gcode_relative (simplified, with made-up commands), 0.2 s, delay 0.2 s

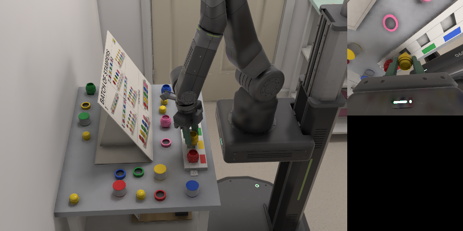R 276 65 55, -14 10 -98, -55 -84 0, 38. Base. Camera 385 1047 1013, -4 -75 -66, -100 5 0

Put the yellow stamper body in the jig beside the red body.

G91 G1 X1.9 Y-1.4 Z-5.7 A0.0 B0.0 C0.3 S33.4
